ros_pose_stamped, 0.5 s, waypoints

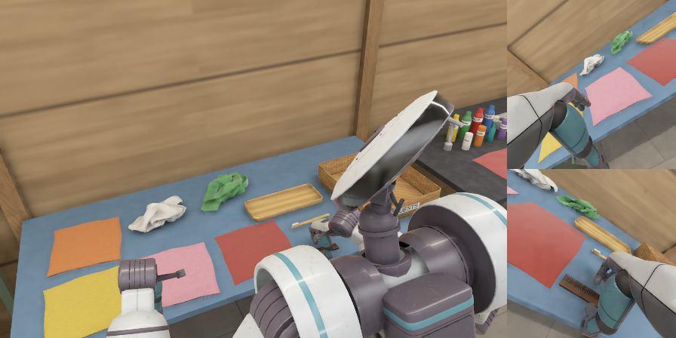R 598 -189 813, -1 0 -100, 100 -7 -1, 28, tips 24 25 134, 24 92 135, 9 55 93. L 501 426 957, 0 0 -100, -100 0 0, 119, tips 21 14 152, 30 -130 154, 6 -130 154. Base. Camera -342 420 1898, 78 -30 -55, -38 -92 -4
right_pose: {position: {x: 0.5981, y: -0.1889, z: 0.8133}, orientation: {x: -0.731, y: -0.683, z: 0.002, w: 0.002}}
right_gripper: {position: 0.0279}
right_thumb: {thumb_x: 0.0240, thumb_y: 0.0248, thumb_z: 0.1336}
right_index: {index_x: 0.0244, index_y: 0.0917, index_z: 0.1355}
right_middle: {middle_x: 0.0088, middle_y: 0.0545, middle_z: 0.0930}
left_pose: {position: {x: 0.5014, y: 0.4258, z: 0.9566}, orientation: {x: 0.707, y: -0.707, z: 0.000, w: 0.000}}
left_gripper: {position: 0.1190}
left_thumb: {thumb_x: 0.0214, thumb_y: 0.0135, thumb_z: 0.1519}
left_index: {index_x: 0.0299, index_y: -0.1296, index_z: 0.1536}
left_middle: {middle_x: 0.0057, middle_y: -0.1301, middle_z: 0.1545}
base: {forward: 0.0000, left: 0.0000, turn_left: 0.000}

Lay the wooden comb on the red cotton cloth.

right_pose: {position: {x: 0.5989, y: -0.1881, z: 0.7976}, orientation: {x: -0.730, y: -0.683, z: 0.001, w: 0.002}}
right_gripper: {position: 0.0276}
right_thumb: {thumb_x: 0.0241, thumb_y: 0.0248, thumb_z: 0.1335}
right_index: {index_x: 0.0241, index_y: 0.0919, index_z: 0.1355}
right_middle: {middle_x: 0.0090, middle_y: 0.0545, middle_z: 0.0926}
left_pose: {position: {x: 0.5013, y: 0.4258, z: 0.9565}, orientation: {x: 0.707, y: -0.707, z: 0.000, w: 0.000}}
base: {forward: -0.0001, left: 0.0000, turn_left: 0.000}
